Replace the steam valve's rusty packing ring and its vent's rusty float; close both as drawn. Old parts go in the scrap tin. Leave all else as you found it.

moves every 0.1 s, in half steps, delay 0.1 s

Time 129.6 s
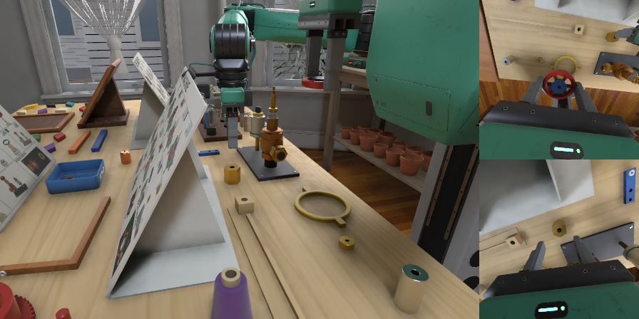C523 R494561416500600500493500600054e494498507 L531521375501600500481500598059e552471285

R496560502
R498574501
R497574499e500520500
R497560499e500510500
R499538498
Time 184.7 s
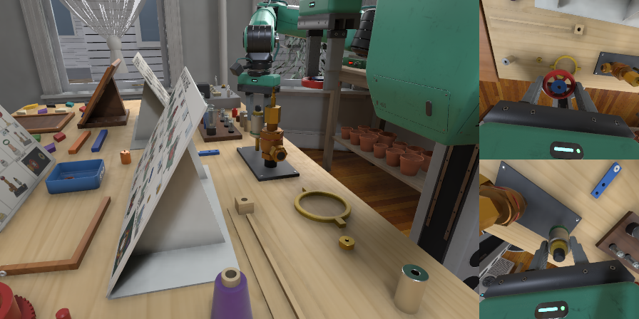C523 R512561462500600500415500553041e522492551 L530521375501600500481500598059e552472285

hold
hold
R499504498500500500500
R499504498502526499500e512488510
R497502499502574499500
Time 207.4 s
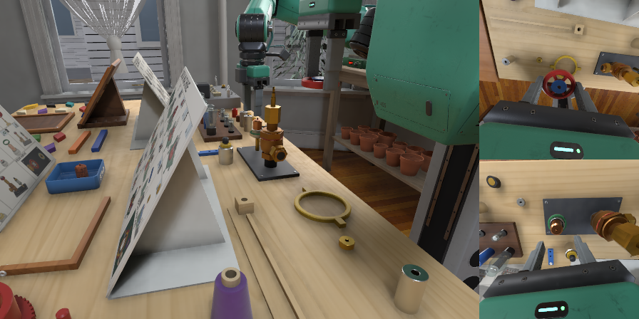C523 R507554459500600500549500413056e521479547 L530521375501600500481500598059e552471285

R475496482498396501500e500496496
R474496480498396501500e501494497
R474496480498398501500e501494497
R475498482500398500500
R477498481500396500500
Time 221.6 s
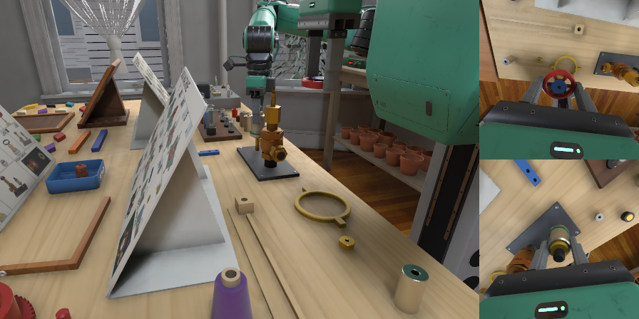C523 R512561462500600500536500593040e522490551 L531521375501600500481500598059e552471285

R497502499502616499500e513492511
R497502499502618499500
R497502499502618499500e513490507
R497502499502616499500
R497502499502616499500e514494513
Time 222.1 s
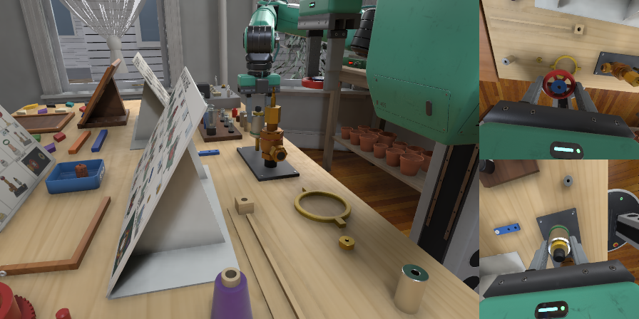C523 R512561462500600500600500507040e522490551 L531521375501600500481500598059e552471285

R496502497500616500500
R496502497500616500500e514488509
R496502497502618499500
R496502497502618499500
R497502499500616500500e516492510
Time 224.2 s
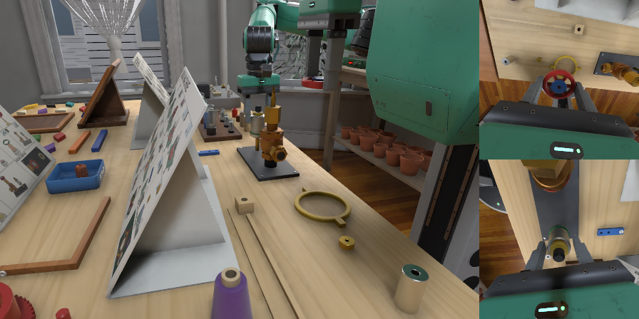C523 R512561462500600500406500467051e522489550 L530521375501600500481500598059e552471285

R497504499500394500500e515496517
R497504499498384501500
R499502498498384501500e516494510
R499502498500384500500
R496502497500382500500
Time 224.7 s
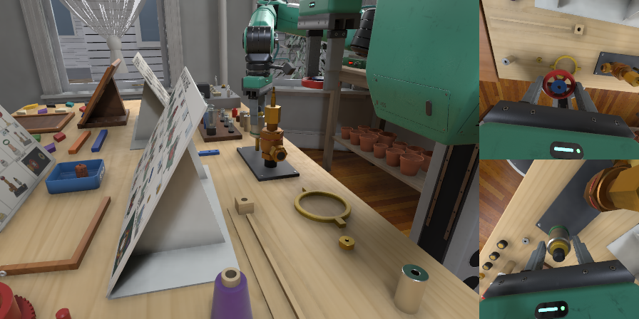C523 R512562462500600500470500405051e522489551 L530521375501600500481500598059e552472285

R497502499499382498500e515494512
R497502499499384498500
R496502497500384500500
R497502499498384501500e516498514
R499502498498384501500
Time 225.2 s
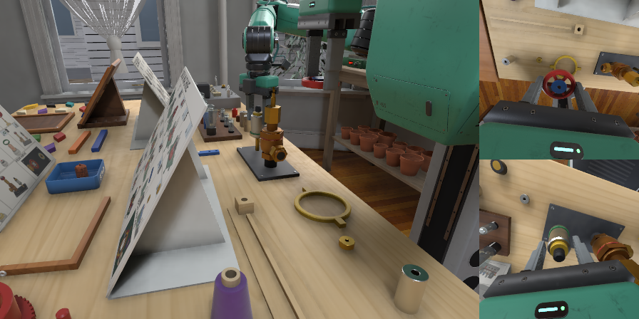C523 R512561462500600500573500432051e522490551 L530521375501600500481500598059e552472285

R499502498500384500500e514490511
R497502499499384498500
R496502497499382498500
R497502499500382500500e514498513
R497502499500384500500
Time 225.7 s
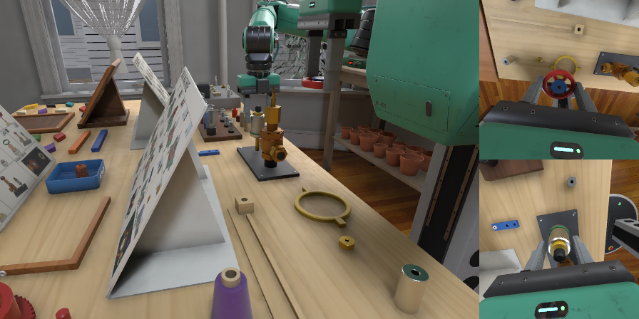C523 R512561462500600500593500537051e522491551 L530521375501600500481500598059e552472285

R499504498500384500500e514490509
R497504499499384498500
R496502497499384498500
R496502497500384500500e513494511
R499502498500382500500
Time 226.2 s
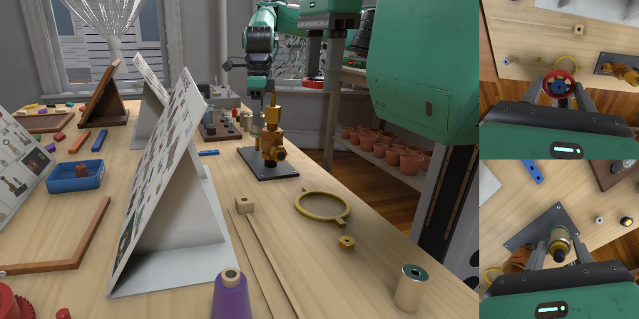C523 R512561462500600500508500600051e522491551 L530521375501600500481500598059e552472285

R499502498500382500500
R497502499500384500500e514492511
R497502499500410500500
R497502499499458498500
R497502499499490498460
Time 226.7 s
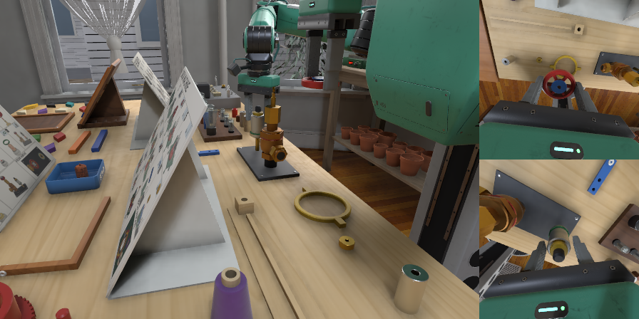C523 R512561462500600500417500556051e522491551 L530521375501600500481500598059e552472285

R496502497500500500460
R496504497501500502460
R496504497500500500490
R497504499502528499490
R497504499502576499490
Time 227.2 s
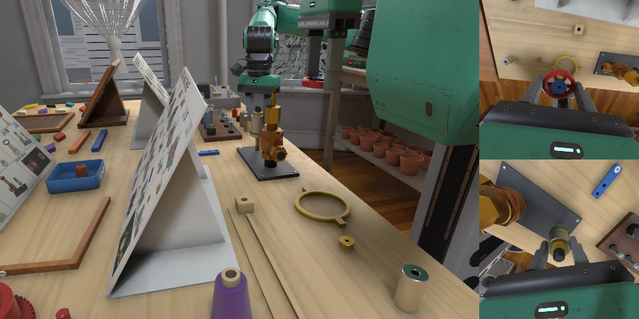C523 R512561462500600500415500552041e522491551 L531521375500600500481500598059e552472285

R496504497500606500500e514490511
R496504497500616500500
R496504497500618500500
R497504499502618499500e514496513
R497504499502616499500
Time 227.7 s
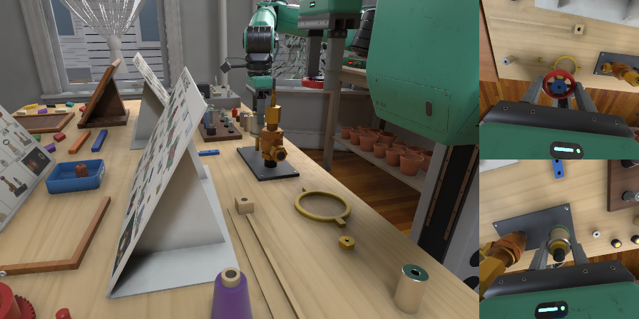C523 R512561462500600499492501600041e522491551 L531521375501600500481500598059e552472285

R497504499502616499500e514490509
R497504499502618499500
R497504499502618499500
R497504499502616499500e513492511
R497504499502616499500
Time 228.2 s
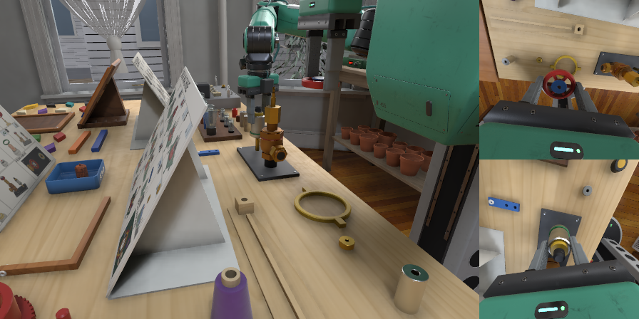C523 R512561462500600499587501550041e522491551 L530521375501600500481500598059e552472285

R497504499502616499500e513490511
R497504499502616499500
R497504499501618497500e514490509
R497504499501618497500
R497504499502616499500
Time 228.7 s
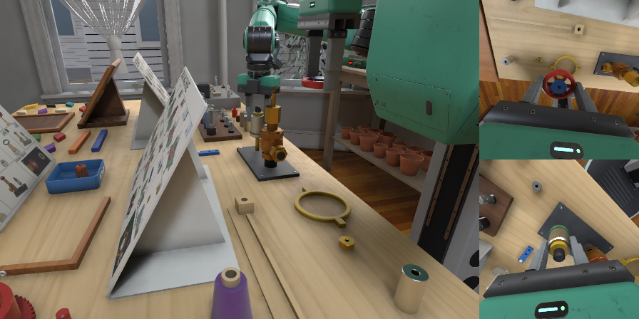C523 R512561462499600500583500444041e522490551 L531521375501600500481500598059e552471285

R497504499500616500500e514492511
R497504499500618500500
R497504499502618499500
R497504499502616499500e514492513
R497504499502616499500
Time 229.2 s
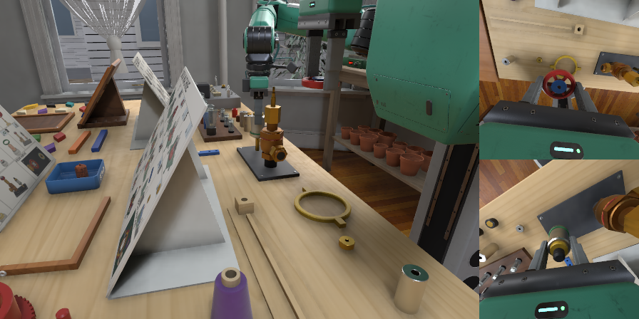C523 R512562462500600500485500401041e522490551 L531521375501600500481500598059e552471285

R497504499502618499500e514490509
R497504499502618499500
R497504499502590499500
R497502499502542499500
hold
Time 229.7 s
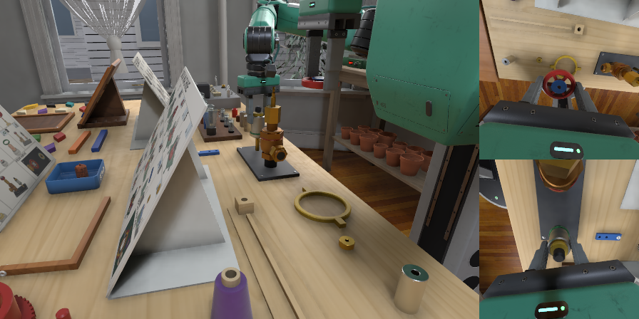C523 R512562462500600499407499463041e522490551 L530521375501600500481500598059e552472285

hold
R497502499502500499510
hold
hold
hold
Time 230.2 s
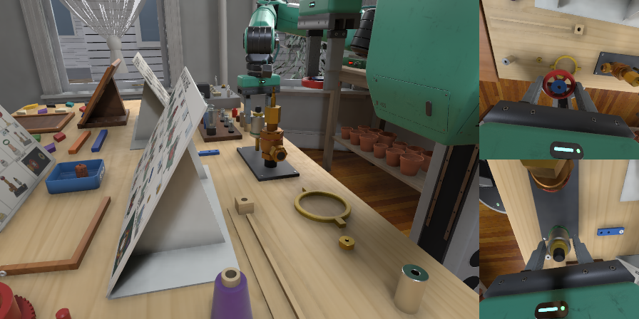C523 R512562462500600500405500468051e522490551 L530521375501600500481500598059e552472285

R498504496499492498500
R498504496499452498500e514492515
R497502499500408500500
R497502499500390500500e514494515
R497502499500388500500
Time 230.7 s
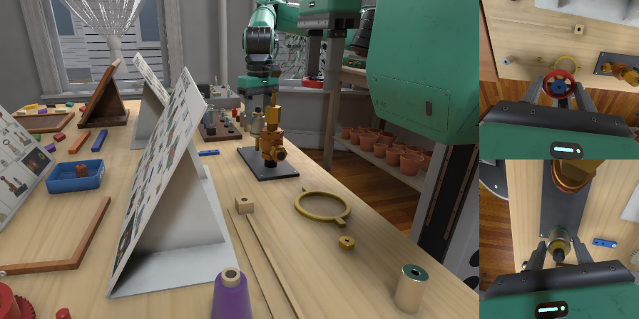C523 R512562462500600500423500436051e522490551 L530521375501600500481500598059e552471285

R496502497498386501500e517496516
R499502498499386498500
R499502498499386498500e515494512
R496502497500386500500
R496502497498388501500
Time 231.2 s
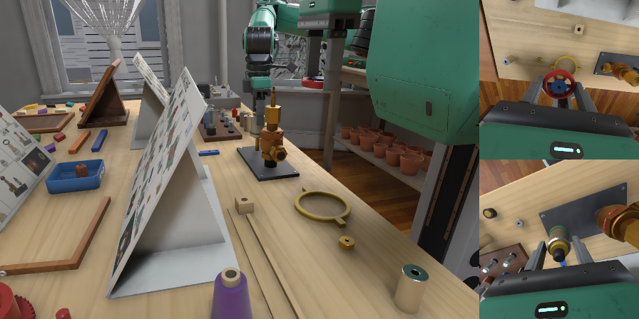C523 R512562462500600500522500402051e522490551 L530521375501600500481500598059e552472285

R497502499499388498500e515492512
R497502499500386500500
R499502498498386501500
R499504498499388498500e515496517
R497502499500388500500
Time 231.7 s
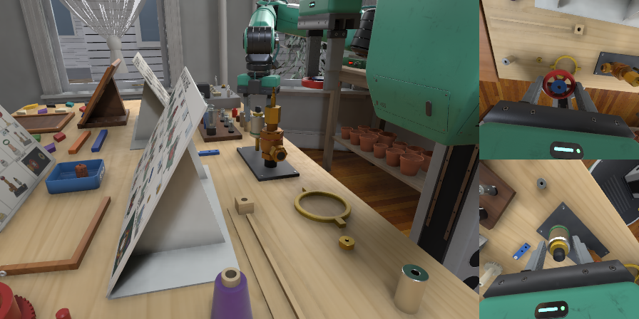C523 R512562462500600500597500474051e522491551 L530521375501600500481500598059e552472285

R496502497500386500500
R497504499499394498500e515494512
R497502499499436498500
R499502498500478500460
R499502498500496500460
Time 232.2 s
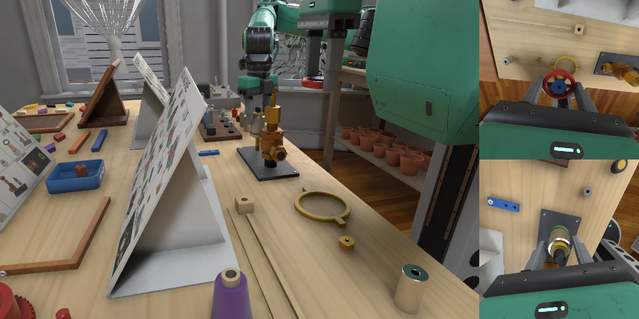C523 R512562462500600500579500562051e522490551 L530521375501600500481500598059e552471285

R496502497500500500460
R497502499500502500490
R497502499500508500490
R497502499500546500490
R497502499502586499500
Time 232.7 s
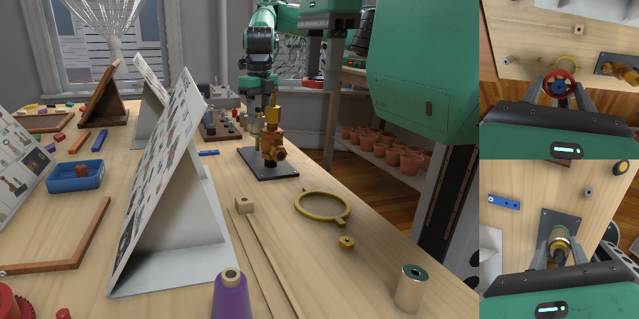C523 R512562462500600500579500562041e522490551 L530521375501600500481500598059e552471285

R497502499502602499500e514492513
R497502499502604499500
R497502499502606499500e514490513
R497502499502606499500
R497502499502604499500e514490513
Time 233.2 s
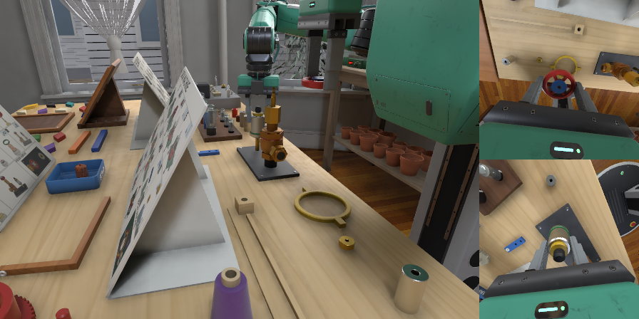C523 R512562462500600500596500474041e522490551 L530521375501600500481500598059e552471285

R497502499502606499500
R497502499502606499500
R497502499500604500500e515490508
R497502499500604500500
R497502499502606499500
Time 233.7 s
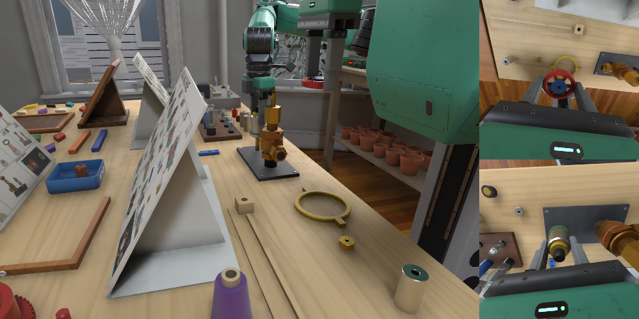C523 R512562462500600500529500404041e522490551 L530521375501600500481500598059e552471285

R497502499502606499500e513492511
R497502499502606499500
R497502499502606499500e514488509
R497502499502598499500
R497502499502560499500
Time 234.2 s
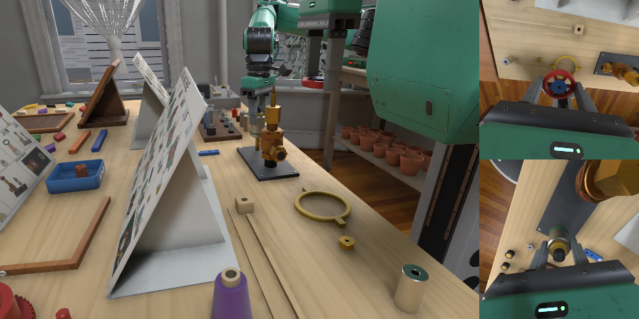C523 R512562462500600499434499425041e522490551 L531521375501600500481500598059e552471285

R497502499502522499500
hold
hold
R498502496499504498511
hold
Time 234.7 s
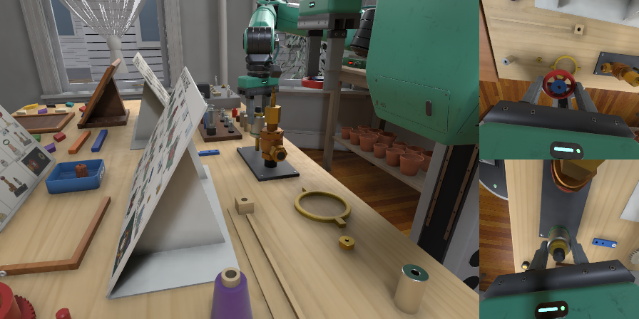C523 R512562462500600500417500444040e522490551 L530521375501600500481500598059e552471285

hold
hold
hold
hold
R497502499500500500505
hold
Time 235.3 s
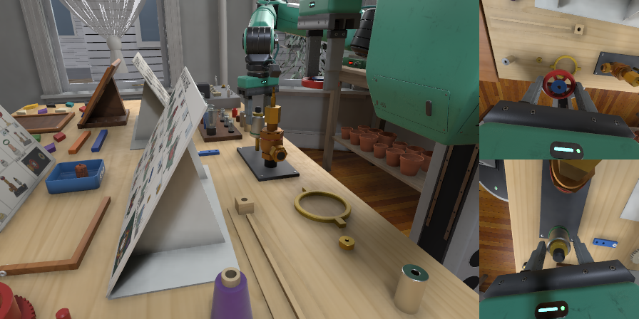C523 R512562462500600499416500446051e522490551 L530521375501600500481500598059e552472285

hold
hold
R499492498502496499500 L496502505
R499470498502492499500 L494504514
R496452497500470500500 L491506527
R496444500500432500500 L490506541
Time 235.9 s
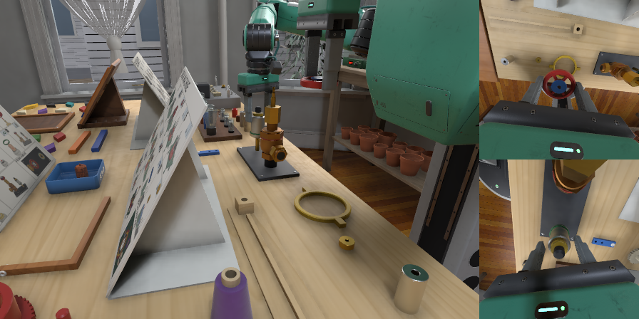C523 R512559462500600500418500443056e522488551 L530521376501600500481500598059e551471286

R496442502500408500500e528474519 L488508551
R497442504499400498500e530472518 L487510558
R502452513499400498480e537486528 L486510561
R503472528500400500500e546506542 L485510562
R505496540500400500500e554520549 L485510562
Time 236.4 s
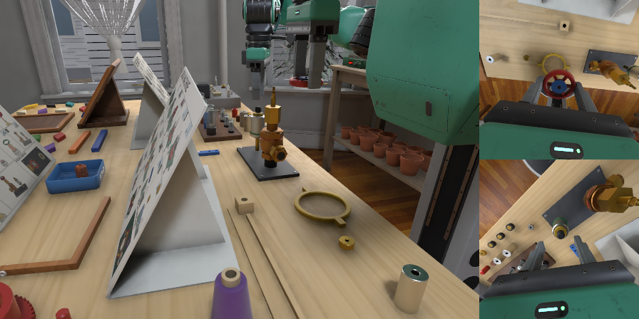C523 R512543464500600500486500401055e526484553 L528523391501600500481500598059e540469298

R506522546499398498500e562528551 L486510561
R505536545499398498500 L486510561
R506544542500400500500 L485508562
R507548539500400500500 L485508562
R506548538499400498500 L486510561e482472566
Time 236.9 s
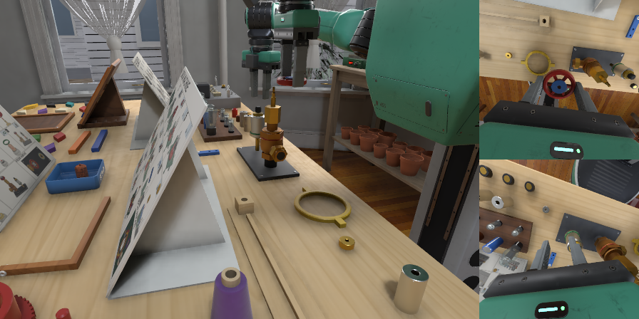C523 R514548476500600500574500432036e538493563 L524525408501600500481500598059e530468315

R505548536499400498500 L486510561
R506550533498400501500 L486510561
R504548529498400501500 L485510559
R502542526500400500500 L486510557
R502530517500422500500 L487508549
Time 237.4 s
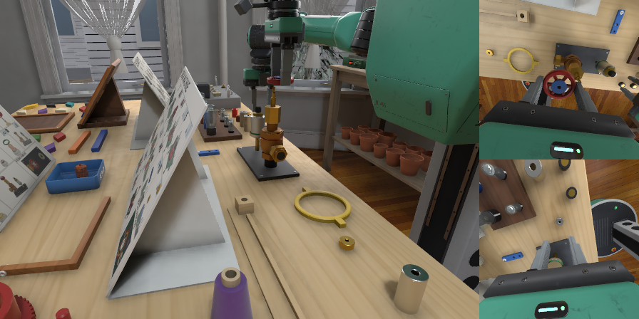C523 R516561487500600500598500522036e549501570 L521528426501600500481500598059e524467332

R501514506500464500500 L489508539
L493506526
hold
R496502497500500500500 L496500502
L497500499
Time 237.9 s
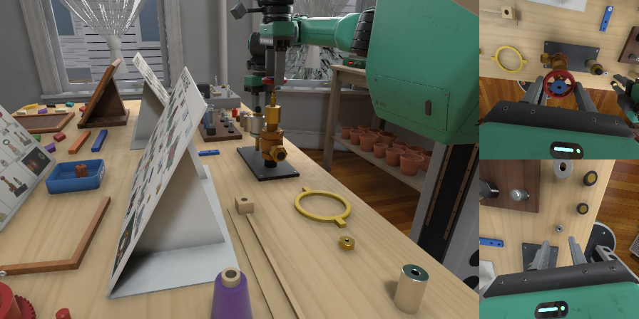C523 R517565489500600500584500554036e552502571 L520529435501600500481500598059e521468341

hold
hold
R499528498 L496512497
R500556500e527506509 L496524497
R497570499e522506507 L497526499
R497570499e519510506 L497524499
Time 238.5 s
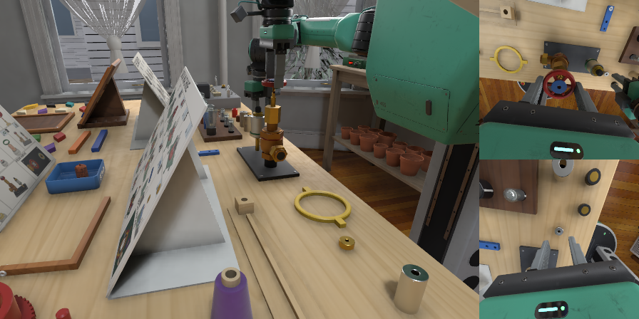C523 R517571490500600500584500554036e551503571 L520531435501600500481500598059e521469341

R499556498e520512508 L497524499
R499536498500500500500e522508509 L497522499
R499522498e527504513 L499520498
R497514499 L499516498
R497510499 L497510499
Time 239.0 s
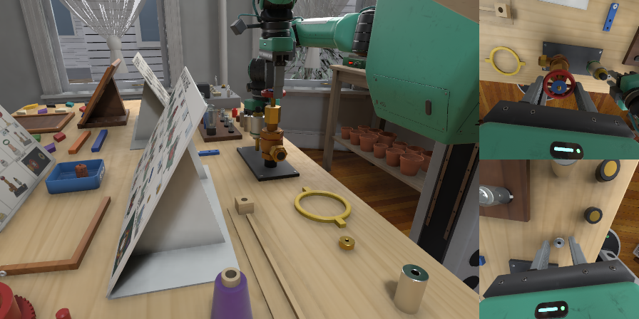C523 R517584490500600500584500555036e548504570 L520537435501600500481500598059e520472341

R499508498
L497504499500500500500
hold
R497502499500500500464
hold
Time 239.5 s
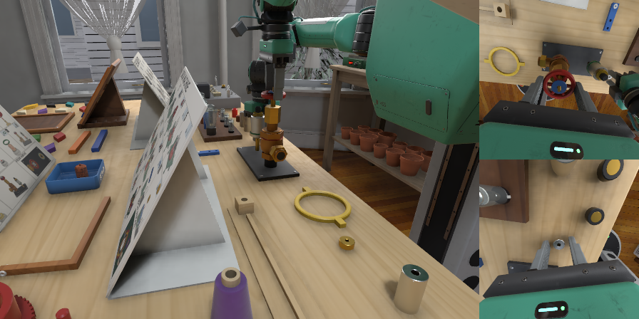C523 R517585490500600500584500555036e548505570 L520538435500600500481500598059e520472342

hold
hold
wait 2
L497506499500500500515
hold
hold
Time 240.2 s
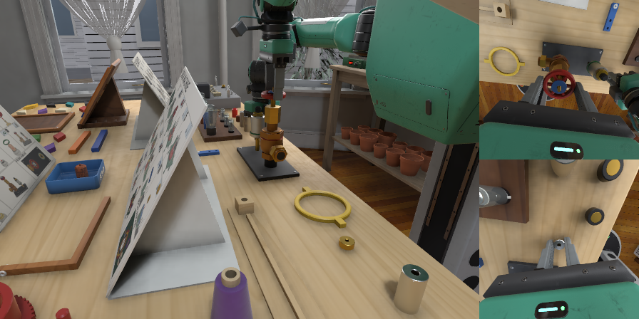C523 R517585490500600500584500554020e548505570 L519538435500600500481500598069e520472342

hold
R498488496502496499500 L499488498
R498462496502490499500 L496464497e516456505
R499434498500470500500 L496454493
R497410499499442498500 L498462487
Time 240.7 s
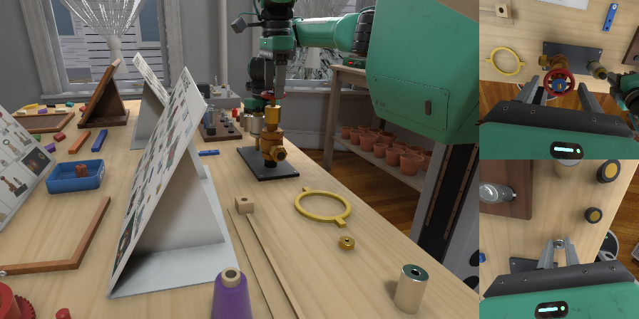C523 R517581489500600500582500558020e549504570 L519535435500600500481500598074e521470341

R498400487499424498500 L494472462
R498406465500418500500e504474500 L490480424
R498412440502418499500e466462482 L488484394
R500416417502418499500e440452466 L490484379
R502422407499418498500e432440452 L491486377
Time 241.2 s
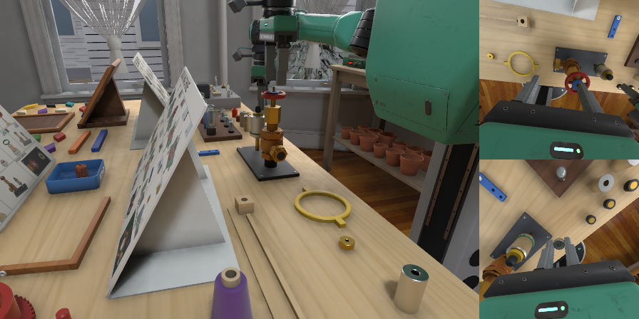C523 R517554483499600500527500596020e545497568 L518526420500600500481500598074e525468326

R502428402499420498500 L490488379
R502432398499420498500 L490488379
R501436394500420500500 L489488382e572494404
R501444392500420500500e435434409 L491492399e566492423
R501452392499418498500e441444407 L494494427
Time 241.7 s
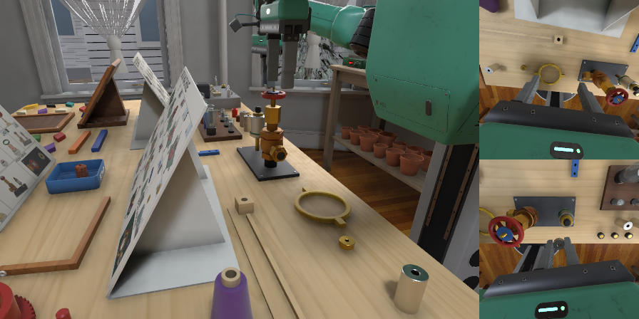C523 R518534455500600500451500587020e520481547 L516522386500600501481499598074e540471296

R500468408497418499500e455460417 L494498458
R500490435497420499500e470480441 L494500483
R500502464497438499500
R498504487500472500500 L497502504
R496502497500494500500
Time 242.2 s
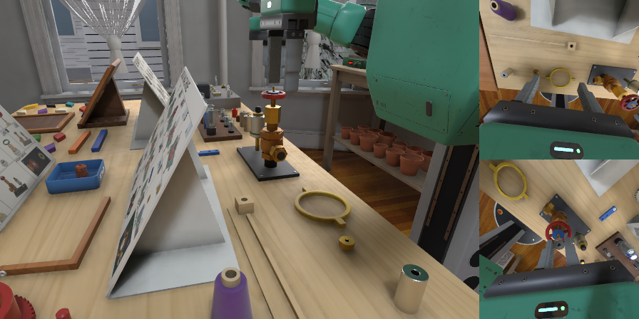C523 R519527434500600500405500532020e507476526 L515521375500600500481500598074e547473289

hold
hold
Re504494503
Re493522499
Re487540496
